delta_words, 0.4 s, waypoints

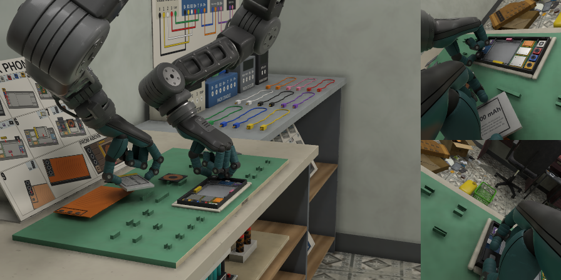R 7 400 1283, 2 100 5, 92 0 -40, 6, tips 18 32 107, 19 60 108, 6 44 64, -10 42 58. L -150 376 1195, -2 100 -3, -83 -3 -56, 33, tips 15 -14 111, 16 -79 112, 6 -45 64, -10 -42 58. Base. Camera 419, 0 24 97, 100 1 0

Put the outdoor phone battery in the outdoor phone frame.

R right 0 cw 1 open 4t500497501i500503500m500500500r500500500 L right 0 tipaway 0 close 16t500497500i500503499m500500501r500501500 B500500500
